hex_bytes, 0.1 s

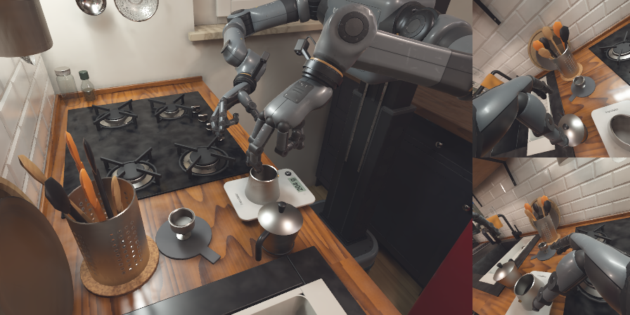R 22 391 681, 33 54 -78, -92 -1 -39, 96, tips 17 -13 122, 29 106 123, 6 107 125, -13 40 67. L 82 311 453, 1 100 1, 82 -1 57, 89, tips 17 6 124, 28 -100 125, 6 -100 125, -13 -40 67. Camera 536, 1 58 81, 100 -2 0

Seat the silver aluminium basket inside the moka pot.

7937D68CD7FF88E8050008008008008008008008008008008008008008C270786C8038017AF106800800800800800800800800800800800800
